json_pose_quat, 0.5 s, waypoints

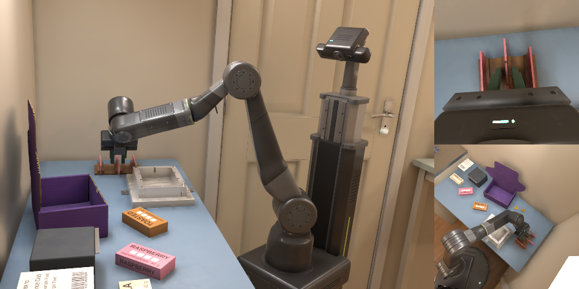R 370 -500 38, -27 -49 -83, -88 48 0, 24. Base. Camera 1125 685 487, -69 -67 -26, -71 70 7
{"arm": {"position": [0.370, -0.500, 0.038], "rotation": [0.253, 0.486, -0.823, 0.150], "gripper": 0.024}, "base": [0.000, 0.000, 0.000]}

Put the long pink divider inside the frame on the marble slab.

{"arm": {"position": [0.371, -0.500, 0.037], "gripper": 0.000}}
